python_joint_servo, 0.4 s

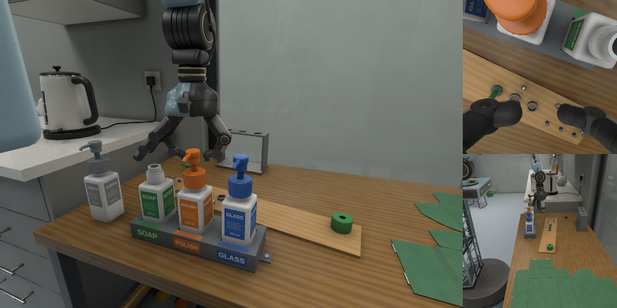R joints -9 40 -3 123 7 17 -105, 584 65 153, 0 1 -100, -27 96 1, 37, tips 0 -31 158, 30 125 157, 0 29 160, -30 124 157. Torso joints 644. Base. Camera 130 -193 339, 89 33 -32, 35 -94 0
arm.servo_j([-0.157, 0.700, -0.044, 2.151, 0.126, 0.292, -1.841])
arm.gripper.move(0.037)
arm.move_thumb(0.000, -0.031, 0.158)
arm.move_index(0.030, 0.125, 0.157)
arm.move_middle(0.000, 0.029, 0.160)
arm.move_ring(-0.030, 0.124, 0.157)
torso.move(0.644)
base.move(0.000, 0.000, 0.000)

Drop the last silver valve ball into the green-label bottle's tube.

arm.servo_j([-0.138, 0.882, -0.074, 2.018, 0.243, 0.244, -1.662])
arm.move_index(0.030, 0.124, 0.157)
